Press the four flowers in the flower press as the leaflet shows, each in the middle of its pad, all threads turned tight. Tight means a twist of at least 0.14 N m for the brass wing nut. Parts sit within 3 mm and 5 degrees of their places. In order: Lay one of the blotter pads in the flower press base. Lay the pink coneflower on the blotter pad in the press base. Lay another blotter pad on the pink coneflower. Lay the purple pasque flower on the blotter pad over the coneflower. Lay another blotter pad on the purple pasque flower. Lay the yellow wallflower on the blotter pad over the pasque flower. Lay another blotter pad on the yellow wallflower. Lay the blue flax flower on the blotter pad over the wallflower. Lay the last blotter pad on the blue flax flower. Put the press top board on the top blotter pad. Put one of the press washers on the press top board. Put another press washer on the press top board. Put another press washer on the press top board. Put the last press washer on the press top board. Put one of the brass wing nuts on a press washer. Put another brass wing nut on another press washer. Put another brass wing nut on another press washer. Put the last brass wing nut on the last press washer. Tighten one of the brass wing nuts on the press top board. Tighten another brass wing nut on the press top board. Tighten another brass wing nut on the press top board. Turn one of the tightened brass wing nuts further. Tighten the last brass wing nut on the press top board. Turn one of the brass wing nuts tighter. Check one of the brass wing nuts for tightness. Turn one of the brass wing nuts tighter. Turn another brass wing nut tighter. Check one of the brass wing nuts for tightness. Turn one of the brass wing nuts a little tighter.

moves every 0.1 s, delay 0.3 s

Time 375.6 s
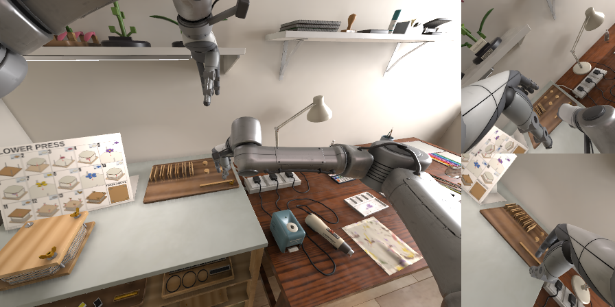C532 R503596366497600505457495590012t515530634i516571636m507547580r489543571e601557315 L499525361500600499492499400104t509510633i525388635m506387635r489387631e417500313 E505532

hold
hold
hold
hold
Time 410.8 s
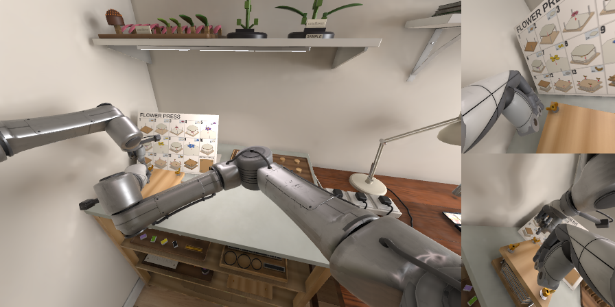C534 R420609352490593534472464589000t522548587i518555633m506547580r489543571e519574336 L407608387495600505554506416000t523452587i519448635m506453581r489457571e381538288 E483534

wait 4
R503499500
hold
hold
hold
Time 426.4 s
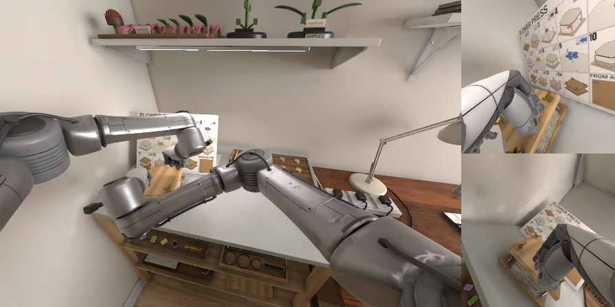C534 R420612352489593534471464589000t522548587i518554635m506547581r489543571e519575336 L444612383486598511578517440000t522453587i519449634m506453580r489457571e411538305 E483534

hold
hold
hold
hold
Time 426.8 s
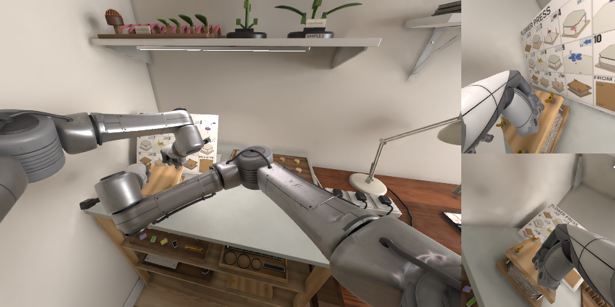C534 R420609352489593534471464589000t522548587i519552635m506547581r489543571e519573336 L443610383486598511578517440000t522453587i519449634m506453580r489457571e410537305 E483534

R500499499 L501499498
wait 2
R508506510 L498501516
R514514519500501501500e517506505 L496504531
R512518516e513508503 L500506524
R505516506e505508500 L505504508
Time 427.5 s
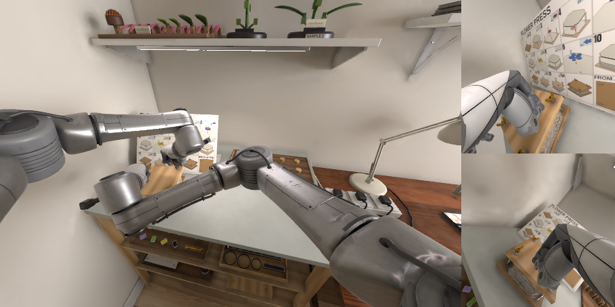C534 R420609352489593534471464589000t522548587i519552635m506547581r489543571e519573336 L443610384486598511578517440000t522453587i519449634m506453580r489457571e410537305 E483534

R501513499 L506504498
R500511497 L505506496
R500510498 L504509498
R501510500 L502510499
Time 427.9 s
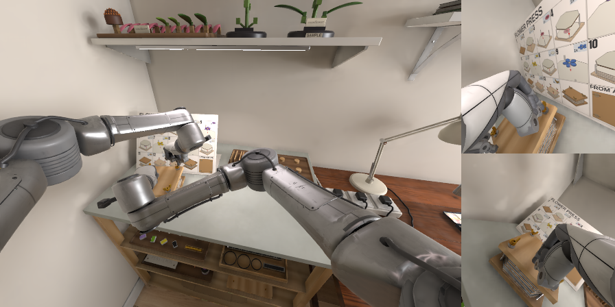C534 R424616357489593534472464589000t522548587i519552635m506547581r489543571e523576337 L443613391486599510578517440000t522453587i519449634m506453580r489457571e415541307 E483534

R501507500i500499500 L499507495
R501506499 L495503491
L491500492
Ri500501500 L489499495
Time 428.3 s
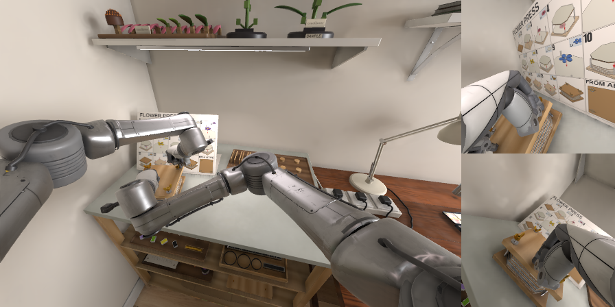C534 R424620358489593535472464589000t522548587i519551634m506547581r489543571e524579337 L444617391486598510578517440000t522453587i519449634m506453580r489457571e417543308 E483534

L487499499
L487499501
L488500504i499497501
L489500506
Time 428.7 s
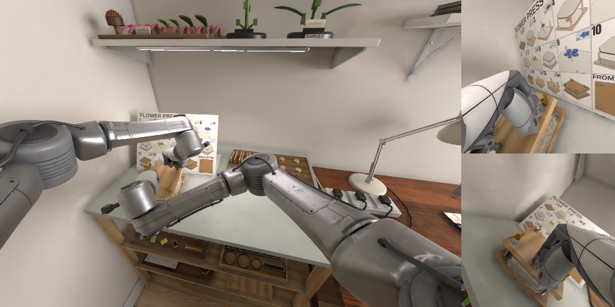C534 R424620358488593535472463589000t522548587i519551634m506547581r489543571e524580337 L440617389486598511578518440000t522453587i519451634m506453580r489457571e413543307 E483534

Ri499501500 L492500509
L496499510i499495502
L499499507i499495502
L501499502i498494502
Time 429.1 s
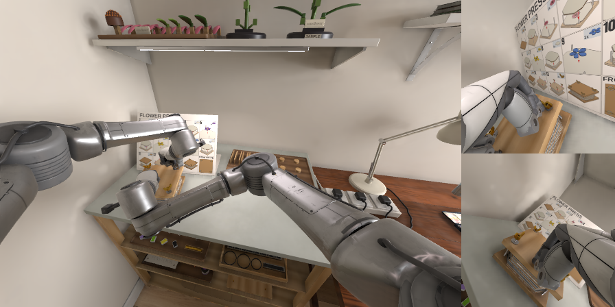C534 R424620358488593535472463589000t522547587i519551634m506547581r489543571e524580337 L436617391486598511578518440000t522453587i519452633m506453580r489457571e411543306 E483534

L502499498i499494502
R501503499i499502501 L503497495i499496501
R501495499 L503492495
R501486500i499503501e499491502 L503487497i500502499
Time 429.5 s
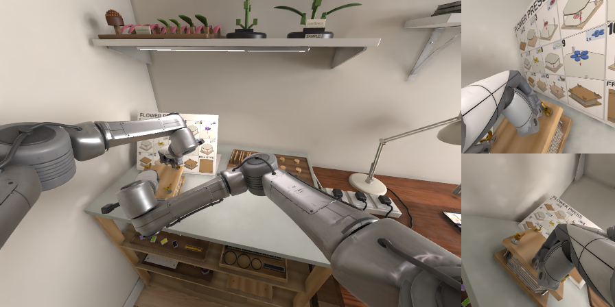C534 R424620358488593535472463589000t522547587i519550634m506547581r489543571e524580337 L435617393486598511578517440000t522453587i518447635m506453580r489457571e412544307 E483534

R500478500i499503501e499486503 L506486499i500503499
R501475498i500501500e499486503 L509487500i501503499
R501477498e500487503 L510490501i501503499
R501482499i500499500 L508492502i500502500
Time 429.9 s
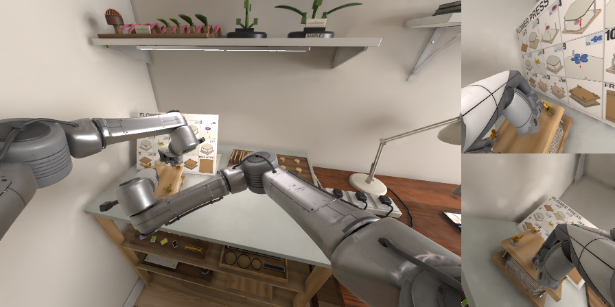C534 R424617358489593534472464589000t522548587i518552635m506547581r489543571e524578337 L437614391486598511578517440000t522452587i518446635m506453580r489457571e411542306 E483534

R500489499i500499500 L505495501i499500500
R500496499 Li500499500
Ri500499500
Li500501500
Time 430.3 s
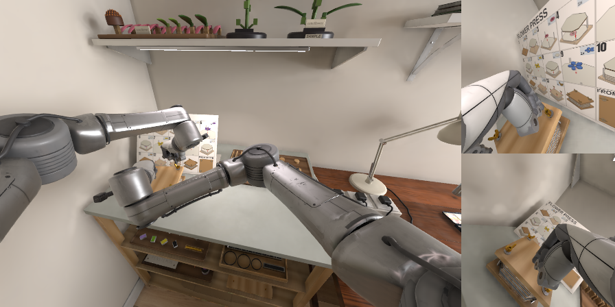C534 R424609358489593534472464589000t522548587i518553635m506547581r489543571e523573338 L440610393486598511578517440000t522452587i519449634m506453580r489457571e414540306 E483534

Li500502500
hold
R501500499 L500500498i500499500
R500507499 L498503497
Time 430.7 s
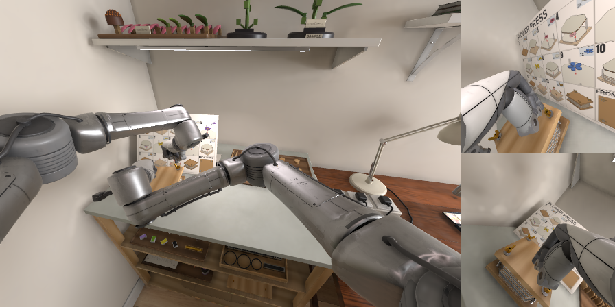C534 R424609358489593534472464589000t522548587i519551634m506547581r489543571e523572338 L440610393486598511578517440000t522452587i519448634m506453580r489457571e414539307 E483534

R500514500500500499500 L496506495i500498501
R500517500 L496506494i500498501
R500516499 L496504493
R501515499 L497505493
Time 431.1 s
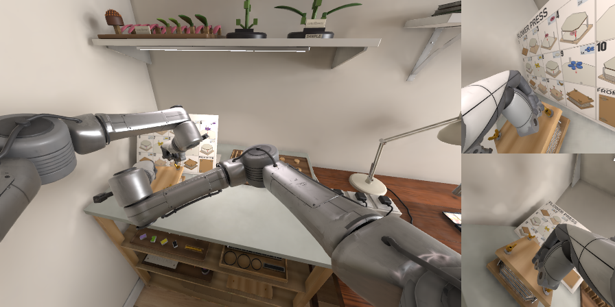C534 R424611358489593534472464589000t522548587i519551634m506547581r489543571e523573338 L440611392486598511578517440000t522453587i519450634m506453580r489457571e414540306 E483534

R501513499 L497507494
R501510499 L499509496
R501509499e502502500 L499510498
R501507499e501501500 L498507502
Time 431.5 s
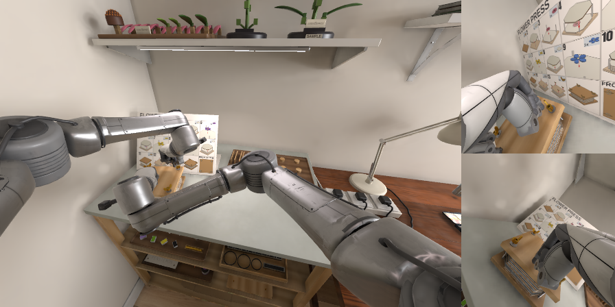C534 R424618358490593534472464589000t522548587i519551634m506547581r489543571e523577337 L438614390486598511578518440000t522452587i519449634m506453580r489457571e411540306 E483534

R501506500 L495502506
Ri500502501 L495500509
L496500510
L501500510
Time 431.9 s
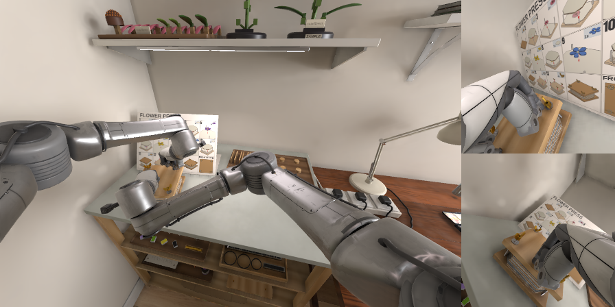C534 R423620358489593535472464589000t522548587i519551634m506547581r489543571e523579337 L437618390486598511578517440000t522452587i519449634m506453580r489457571e411543306 E483534

L505500509i499499500
L509500508
L511500506
L514500504i499497501
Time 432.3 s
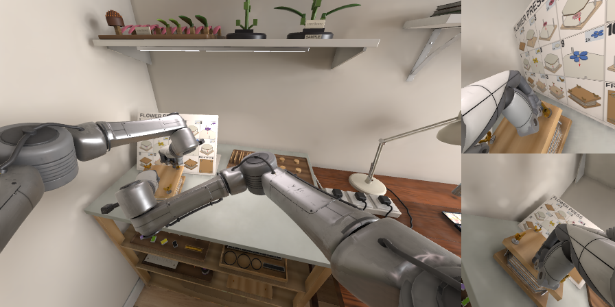C534 R423620358489593535472463589000t522548587i519552635m506547581r489543571e523579337 L436618395486598510578517440000t522452587i519449634m506453580r489457571e413544307 E483534

L514500501i499497501
Ri499501500 L510500500
Li500502499
Ri499500500 L499499501
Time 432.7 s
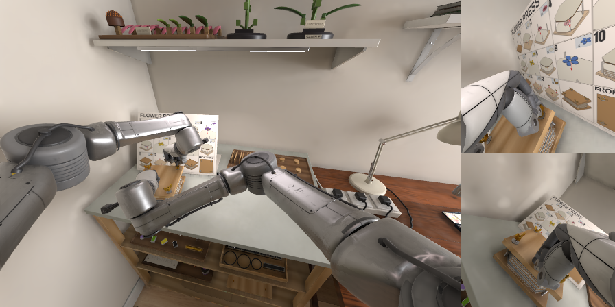C534 R423620358489593535472463589000t522548587i519552635m506547581r489543571e523579337 L440618397486598511578517441000t522453587i518446635m506453580r489457571e417545309 E483534

R501505500i500499500 L495498501i501505498
R501498500 L496492500
R501489500i500501500 L498487498
R501479500 L500485493i500499500
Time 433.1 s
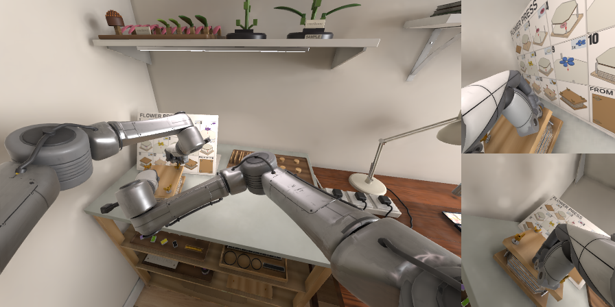C534 R423620358489593535472463589000t522548587i519552634m506547581r489543571e523579337 L440617397486598511578518440000t522452587i518447635m506453580r489457571e418545309 E483534

R501474498i500501500 L501487489i500499500
R501477498e500487503 L502489488
R501482499e501487503 L502491491
R501489500i500502501e499494501 L501495495
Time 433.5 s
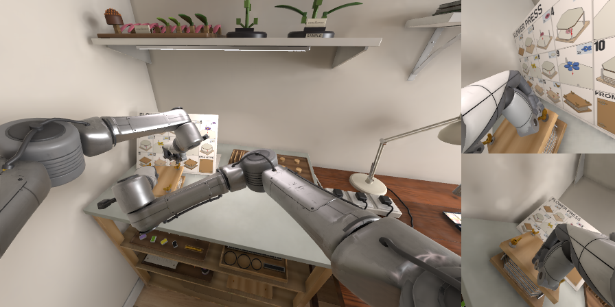C534 R424615358489593534472464589000t522547587i519550634m506547581r489543571e523577337 L439613395486598511578518440000t522453587i519450634m506453580r489457571e416542307 E483534

Re500499500
Le500508501
hold
hold
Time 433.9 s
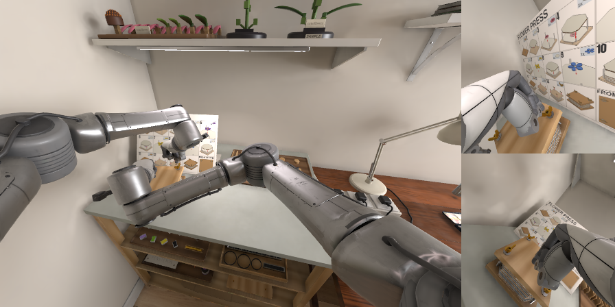C534 R424609358490593534472464589000t522547587i519550634m506547581r489543571e523572338 L440610393486598511578518440000t522453587i519451633m506453580r489457571e414539307 E483534

hold
R501506499500499501500 L503502499
R501514500 L505505499
R502518501 L507505498
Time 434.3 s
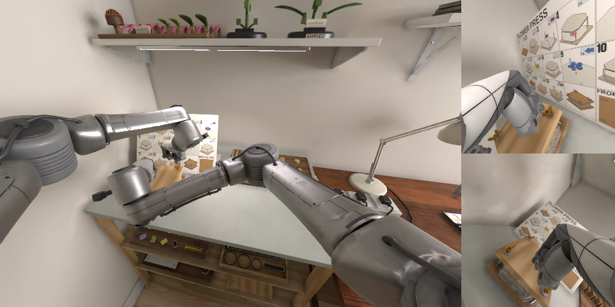C534 R424609358490593534472464589000t522548587i519551634m506547581r489543571e523572338 L440610393486598511578517440000t522453587i519451633m506453580r489457571e414540306 E483534

R501516500 L507504497
R501514498 L506505497
R501513498 L505507497
R501511499e500504499 L504509497
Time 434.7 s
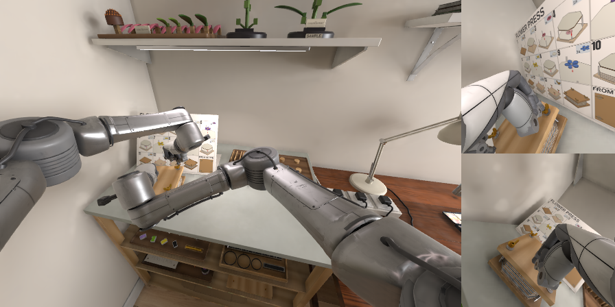C534 R424614358489593534471464589000t522548587i519551634m506547581r489543571e524575338 L442612392486598511578517440000t522453587i519451633m506453580r489457571e415541307 E483534

R500509500 L502510497
R501506500 L498507495
R501506499i499501500 L495503493
L490500494
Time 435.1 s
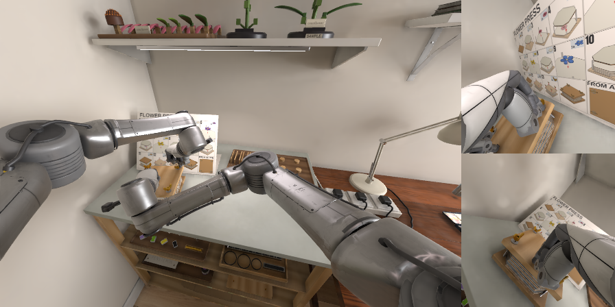C534 R424620358489593534471464589000t522548587i519551634m506547581r489543571e524579337 L444616392486598511578517440000t522453587i519451633m506453580r489457571e416543308 E483534

Ri499501500 L488500496
Ri499503501 L487500500
R501505500 L488499502
L489499504i499497501
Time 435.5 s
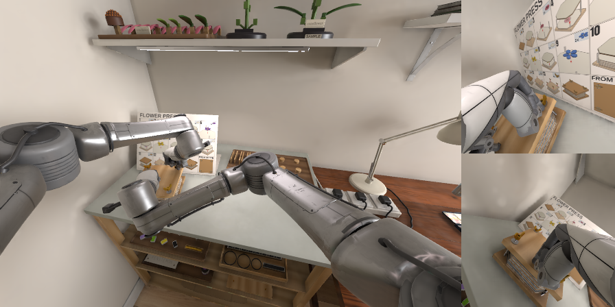C534 R424620358488593535471463589000t522548587i519550634m506547581r489543571e524579337 L441617390486598511578518440000t522453587i519452633m506453580r489457571e413544307 E483534

L490500507i499496502
L493500509i499495502
L496500510
L499500507i498491503
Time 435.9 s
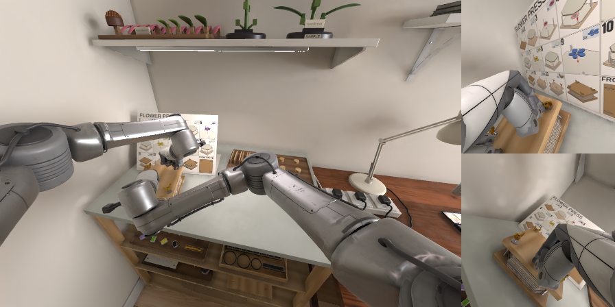C534 R424620358488593535471463588000t522548587i518552635m506547581r489543571e524579338 L436617391486598511578517440000t522454587i520454632m506453580r489457571e410544307 E483534

Li498491503
L502499498
R500504500 L503497494i500499500
R501497500 L503492495i500502499
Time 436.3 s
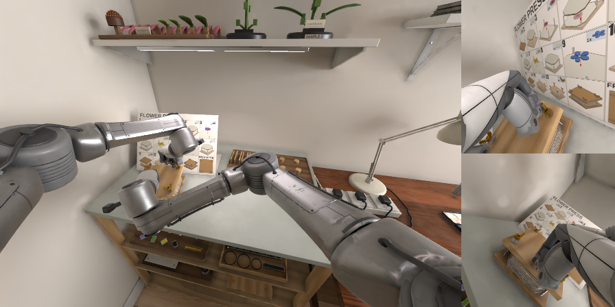C534 R424620358488593535471463588000t522548587i519552635m506547581r489543571e524579338 L435617394486598511578517440000t522453587i518447635m506453580r489457571e412545307 E483534

R501488500 L503488497i501504499
R501479500 L506487500i501504499
R501474499i500499500e499486503 L509487500
R501476498e499485503 L510488501i500501500
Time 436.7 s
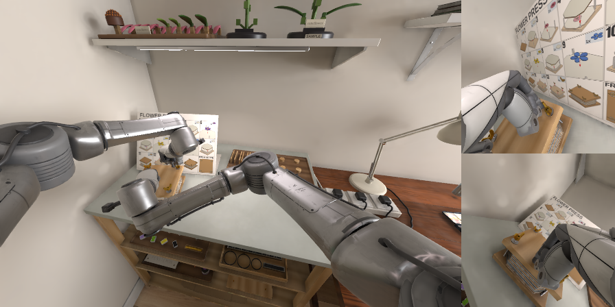C534 R424619358489593534471464589000t522548587i518552635m506547581r489543571e524579337 L436615392486598511578518440000t522452587i518446635m506453580r489457571e411543306 E483534

R500481498 L509491501
R500489499 L505495501
hold
hold
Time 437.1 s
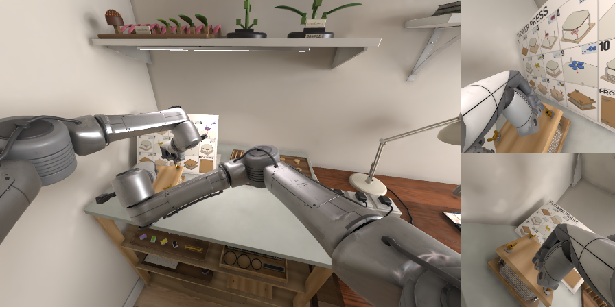C534 R424610358489593534471464589000t522548587i519552635m506547581r489543571e524574338 L439611393486598511578517440000t522452587i519449634m506453580r489457571e413541306 E483534

hold
R501508500 L502502500
R501516501500501500500 L504506502
R501519501 L505507504
